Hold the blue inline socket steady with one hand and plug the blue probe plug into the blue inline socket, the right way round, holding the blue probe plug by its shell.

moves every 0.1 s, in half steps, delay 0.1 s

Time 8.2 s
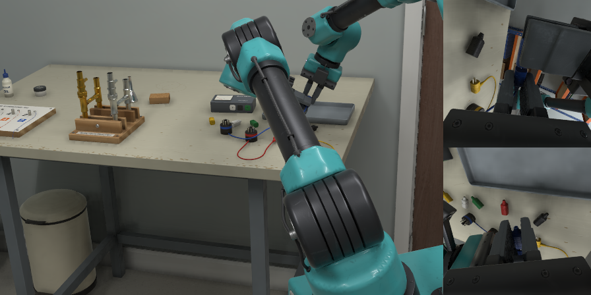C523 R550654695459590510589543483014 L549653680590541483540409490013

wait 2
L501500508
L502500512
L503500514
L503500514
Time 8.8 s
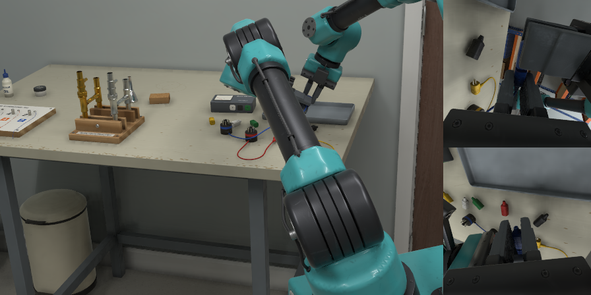C523 R550654695459590511589543483014 L550653681590541482540409490013

L503500514
hold
L500500506
L500500500
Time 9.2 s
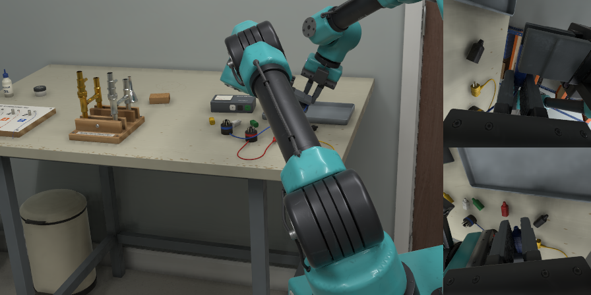C523 R550654695459590511589543483014 L550653682589541482540409490013

L499500496
L498500494
L498500494
L498500494
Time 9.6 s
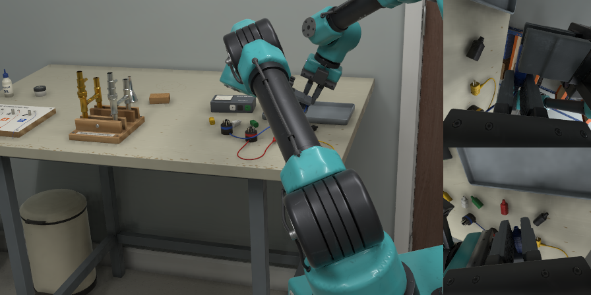C523 R550654694459590510589543483014 L550653681590541483540409490013

hold
hold
hold
L500500500500500500521
L497498503
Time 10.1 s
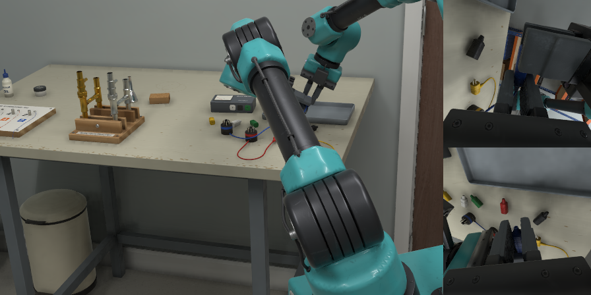C523 R550654694459590510589543483014 L550653681590541484540409490015

L480490505
L461478503
L445468500499496511500
R501500497499500498500 L437462496502490525500
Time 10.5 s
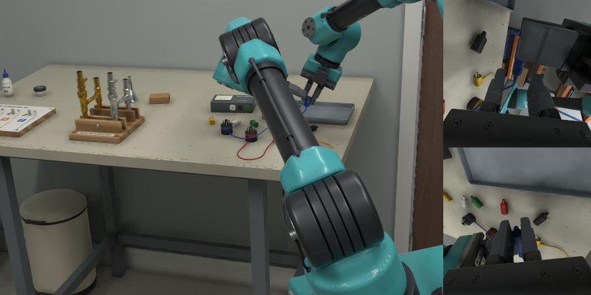C523 R550654694459590510589543483014 L542649681589544484543410491034

R508502491498502494500 L444462491502488531500
R516502484499506490500 L456468488501488534500
R523506480497510484500 L464472487499486534500
R528508476494514477500 L466472486500486536500
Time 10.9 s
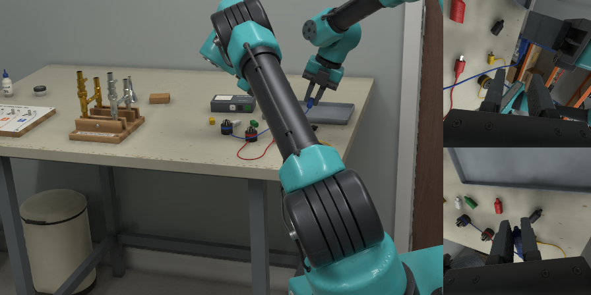C523 R553655691466593510591536478014 L531641679577564493564423496034

R529512473491516473500 L468474486500486536500
R525514475491516473500 L470474485499486534500
R525520475489516474500 L467472484497486535500
R526524476489518474500 L464470482495488535500
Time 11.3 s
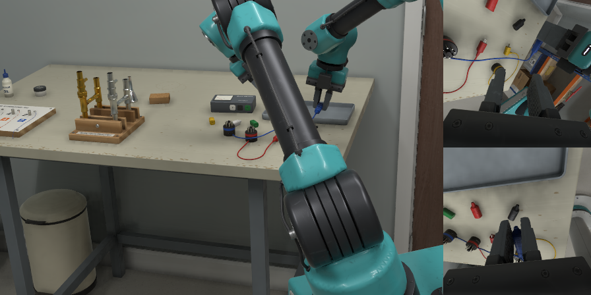C523 R558658686483598506593518467014 L525636676560580499580440503034

R526534476490518478500 L462468481494488534500
R523544475492516482500 L460466482496488531500
R517548482494510489500 L467470484495490523500
R511548488 L473476488495494516500
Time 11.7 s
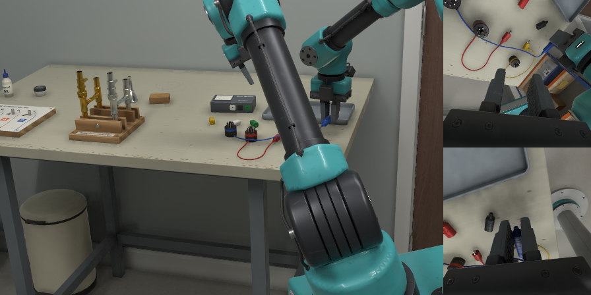C523 R564667680499600500589501455014 L516628672538592501591462514034

R506538494 L484488495
R501524497
R500512500 L500500500
hold
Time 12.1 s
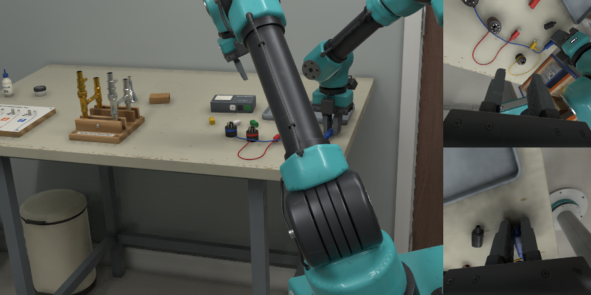C523 R565673680499600500589500454014 L514627671535594500593465515034

hold
hold
R500500500500500500511
hold
hold
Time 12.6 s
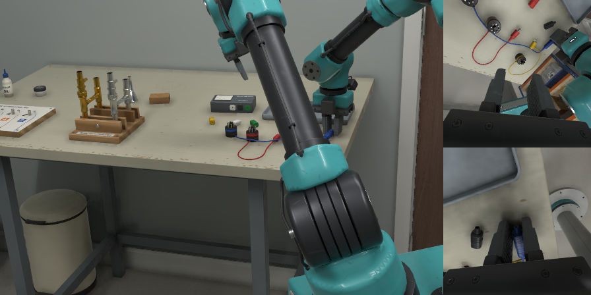C523 R565673680499600500589501454025 L514627671535594500593465515034

hold
R500492500
R500478500
R501456497
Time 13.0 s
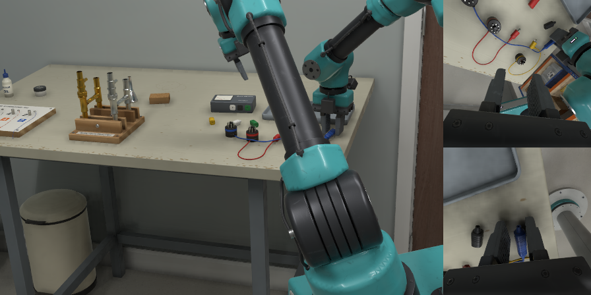C523 R565671680499600500589500454025 L514627671535594500593465515034

R505432490
R510420480500500500520
R513418470
R518420464
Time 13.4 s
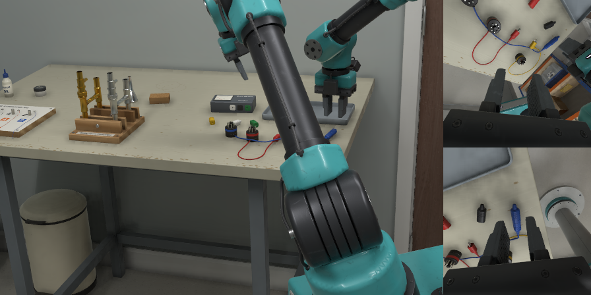C523 R567655675499600500589501454036 L514627671535594500593465515034

R518426464
R515442470
R510458480
R504476488
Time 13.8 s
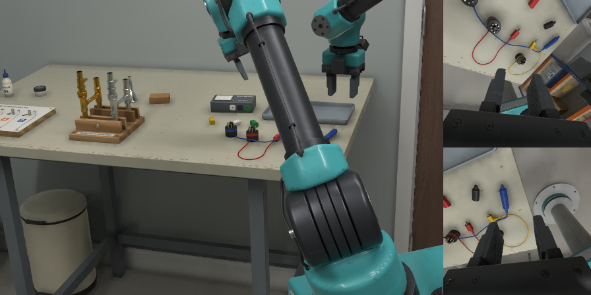C523 R570642669499600500589501454045 L514627671535594500593465515034

R501490496
hold
hold
hold
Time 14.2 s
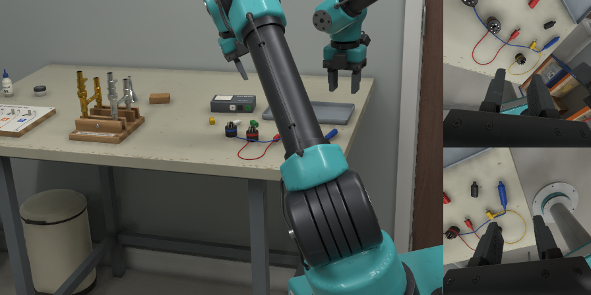C523 R570641668499600500589501454045 L514627671535594500593465515034

hold
hold
hold
hold
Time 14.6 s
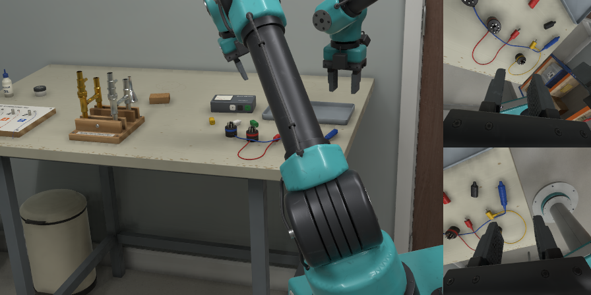C523 R570641668499600500589501454045 L514627671535594500593465515034

hold
hold
hold
hold
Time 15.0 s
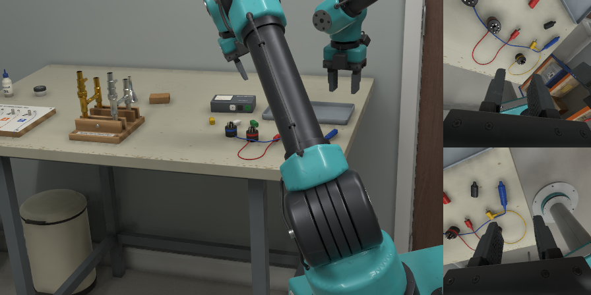C523 R570641668499600500589501454045 L514627671535594500593465515034

hold
hold
hold
hold
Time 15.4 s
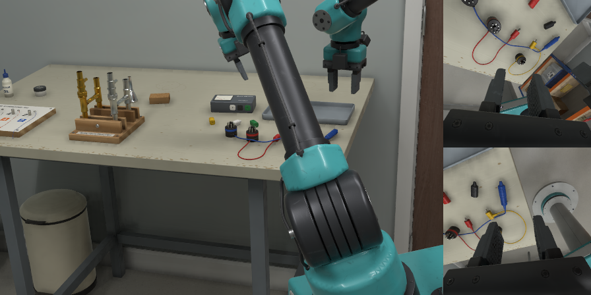C523 R570641668499600500589501454045 L514627671535594500593465515034

done
